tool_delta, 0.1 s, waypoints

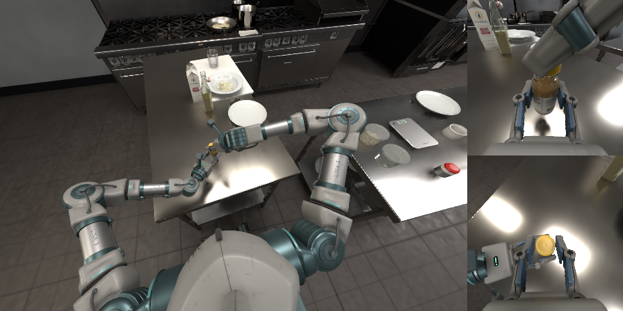R -99 592 427, -53 75 40, 61 1 80, 38. L -99 662 428, 38 21 90, 92 0 -39, 41. Base. Head -18 58. Camera 751, 0 85 53, 100 0 0

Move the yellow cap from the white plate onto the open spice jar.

R499501501499501501489 L499501500499500501488 B500500500
